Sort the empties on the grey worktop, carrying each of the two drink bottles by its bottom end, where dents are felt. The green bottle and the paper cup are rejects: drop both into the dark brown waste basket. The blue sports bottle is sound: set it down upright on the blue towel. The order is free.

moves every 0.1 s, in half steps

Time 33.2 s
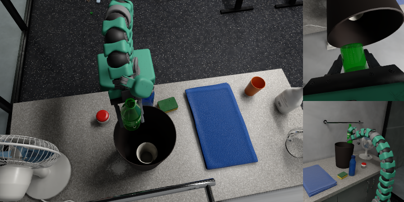C564 R490678312520557420597500524061e473655423

R553538514503510500500e560512521
R538530515
R523518510500502500500
R511510504
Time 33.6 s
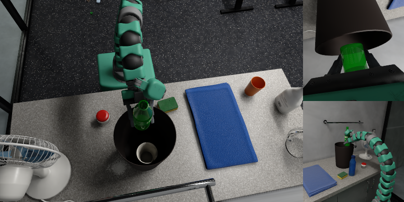C564 R498684315517557420598500520061e483657426

hold
hold
hold
R500498500500500500540
R500498500500500500540
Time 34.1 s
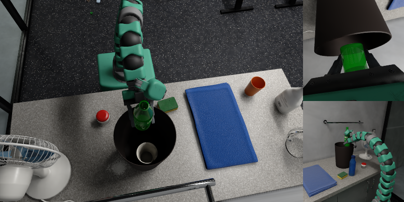C564 R498684315517557420598500521061e484658426

R500498500500500500540
R500498500500500500519
hold
hold
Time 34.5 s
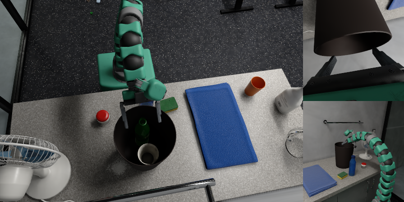C564 R498684315517557420598500521110e484658426

R500498503
hold
hold
hold
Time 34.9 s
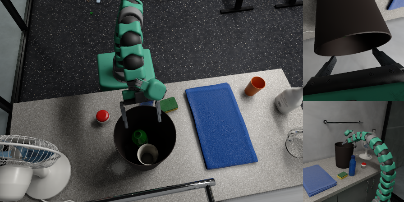C564 R498685315517557420598500521110e484658427

hold
hold
hold
hold
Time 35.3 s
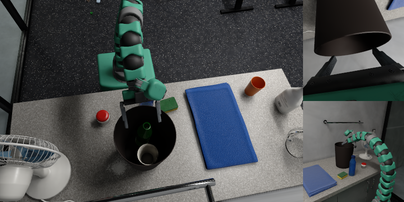C564 R498685315517557420598500521110e484658427

hold
R500498500
hold
hold
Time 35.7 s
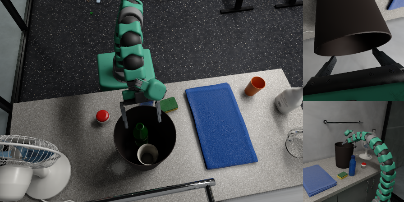C564 R498685315517557420598500521110e484658427

hold
hold
hold
hold
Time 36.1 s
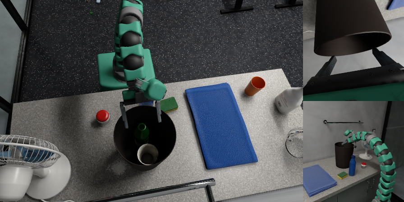C564 R498685315517557420598500521110e484658427

hold
hold
hold
hold
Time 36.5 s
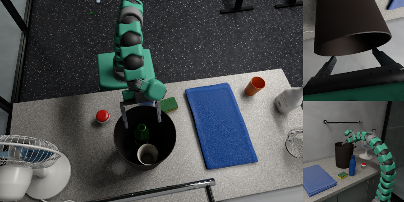C564 R498685315517557420598500521110e484658427

hold
hold
hold
R497488513
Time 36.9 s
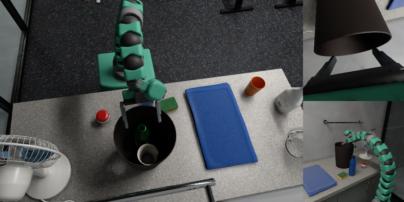C564 R498685315517557420598500521110e484658427

R491476528503496500500
R481466543503488500500
R470464552503480500500
R459478564504474502500
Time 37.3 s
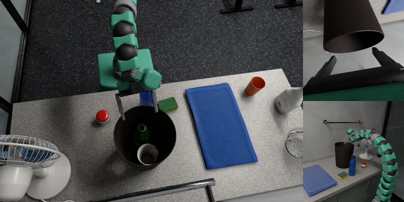C564 R494679323524559422596500529110e476655432

R449496567504468502500
R443520569504466502500
R441542571503466500500
R450552571500470500500
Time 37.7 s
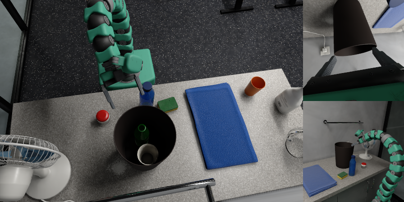C564 R483683338542560431586500552110e454656442

R455562572499472498500
R464570567499472498500
R470578565497472497485
R479580563496474495500
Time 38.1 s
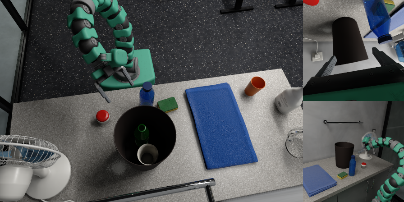C564 R475698354557556440572500569105e433668452

R491586559498472494500
R502590557499470496500e444576514
R511590552498470494500e455574505
R524590542498470494500e470562491
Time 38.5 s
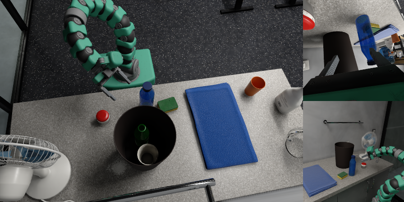C564 R475716365570552450558500581095e419686457

R532588530498470494500e483542475
R538578521499472496500e494518461
R537562511500478497500e500504456
R531546503503484500500e505498458
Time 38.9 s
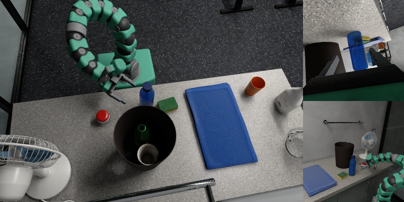C564 R482734370581547465539501592095e417692450

R522528498501490502500e502500468
R512512498e501500482
R503502500e501500494
Re502498499
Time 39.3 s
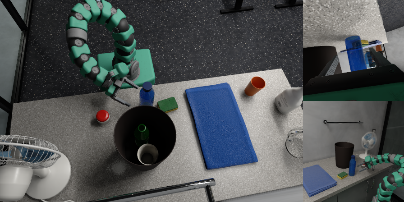C564 R486740370583547470534500594095e417693446

hold
R503498500502500499495
R510504497
R519510495500500500500
